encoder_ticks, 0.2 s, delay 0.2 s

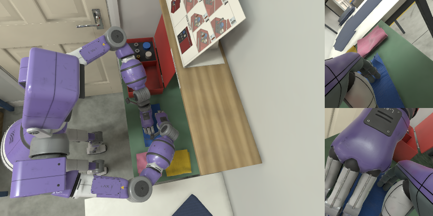R joints 97 20 -92 76 102 -48 -48, 505 58 16, -1 2 -100, -4 100 2, 74, tips 15 2 124, 21 91 125, 4 91 125, -13 92 122. L joints 116 43 -123 110 85 -21 -26, 437 55 16, 16 -1 -99, -4 100 -2, 75, tips 15 -1 124, 21 -92 125, 4 -92 125, -13 -92 122. Torso joints 420. Base. Camera 364 -247 1113, 15 34 -93, 98 -15 11
3154,2274,1003,2909,3208,1501,1506,74,15,2,124,21,91,125,4,91,125,-13,92,122,3366,2532,653,3302,3010,1814,1755,75,15,-1,124,21,-92,125,4,-92,125,-13,-92,122,420,0,0,2048

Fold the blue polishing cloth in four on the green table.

3152,2272,1001,2907,3202,1504,1506,74,15,2,124,21,92,125,4,91,125,-13,92,122,3361,2530,653,3297,3011,1816,1752,75,15,-1,124,21,-92,125,4,-92,125,-13,-92,122,420,0,0,2048
